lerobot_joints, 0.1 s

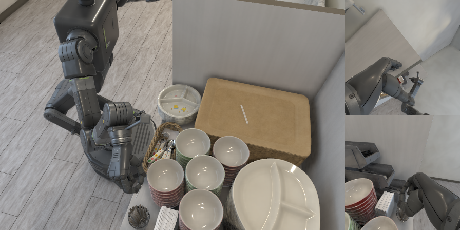R joints 23 41 37 114 -8 -102 65, 361 -670 271, 51 -30 -80, -25 -95 19, 0, tips 17 36 107, 19 52 108, 6 43 71, -10 40 63, -22 39 57. L joints 53 56 -29 131 114 -30 69, 344 53 443, -38 -92 6, -93 37 -4, 96, tips 15 12 123, 21 -106 124, 4 -106 125, -13 -107 122, -28 -104 102. Torso joints 256. Camera 492 -954 983, -8 61 -78, 99 13 0
{"right_j1.pos": 23.4, "right_j2.pos": 41.4, "right_j3.pos": 37.4, "right_j4.pos": 113.5, "right_j5.pos": -7.9, "right_j6.pos": -102.3, "right_j7.pos": 65.4, "right_grip.pos": 0, "right_thumb_x.pos": 17.4, "right_thumb_y.pos": 36.0, "right_thumb_z.pos": 106.6, "right_index_x.pos": 19.1, "right_index_y.pos": 52.0, "right_index_z.pos": 108.0, "right_middle_x.pos": 6.4, "right_middle_y.pos": 43.3, "right_middle_z.pos": 71.1, "right_ring_x.pos": -9.8, "right_ring_y.pos": 40.4, "right_ring_z.pos": 62.8, "right_little_x.pos": -21.7, "right_little_y.pos": 39.2, "right_little_z.pos": 57.1, "left_j1.pos": 52.8, "left_j2.pos": 56.4, "left_j3.pos": -29.3, "left_j4.pos": 131.3, "left_j5.pos": 113.7, "left_j6.pos": -30.2, "left_j7.pos": 69.5, "left_grip.pos": 100, "left_thumb_x.pos": 15.0, "left_thumb_y.pos": 11.9, "left_thumb_z.pos": 123.1, "left_index_x.pos": 21.1, "left_index_y.pos": -105.6, "left_index_z.pos": 124.2, "left_middle_x.pos": 4.0, "left_middle_y.pos": -106.2, "left_middle_z.pos": 125.3, "left_ring_x.pos": -12.6, "left_ring_y.pos": -106.9, "left_ring_z.pos": 121.5, "left_little_x.pos": -28.2, "left_little_y.pos": -104.4, "left_little_z.pos": 102.2, "t1.pos": 256.2}

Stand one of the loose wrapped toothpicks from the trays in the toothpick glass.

{"right_j1.pos": 22.3, "right_j2.pos": 37.4, "right_j3.pos": 42.7, "right_j4.pos": 109.4, "right_j5.pos": -10.8, "right_j6.pos": -98.7, "right_j7.pos": 71.7, "right_grip.pos": 1, "right_thumb_x.pos": 18.2, "right_thumb_y.pos": 38.5, "right_thumb_z.pos": 105.7, "right_index_x.pos": 19.4, "right_index_y.pos": 50.3, "right_index_z.pos": 107.3, "right_middle_x.pos": 6.2, "right_middle_y.pos": 43.4, "right_middle_z.pos": 70.6, "right_ring_x.pos": -9.9, "right_ring_y.pos": 40.5, "right_ring_z.pos": 62.6, "right_little_x.pos": -21.0, "right_little_y.pos": 39.2, "right_little_z.pos": 57.5, "left_j1.pos": 52.7, "left_j2.pos": 56.4, "left_j3.pos": -29.3, "left_j4.pos": 131.3, "left_j5.pos": 113.8, "left_j6.pos": -30.2, "left_j7.pos": 69.4, "left_grip.pos": 100, "left_thumb_x.pos": 15.0, "left_thumb_y.pos": 11.9, "left_thumb_z.pos": 123.1, "left_index_x.pos": 21.1, "left_index_y.pos": -105.6, "left_index_z.pos": 124.2, "left_middle_x.pos": 4.0, "left_middle_y.pos": -106.2, "left_middle_z.pos": 125.3, "left_ring_x.pos": -12.6, "left_ring_y.pos": -106.9, "left_ring_z.pos": 121.5, "left_little_x.pos": -28.2, "left_little_y.pos": -104.4, "left_little_z.pos": 102.2, "t1.pos": 256.4}
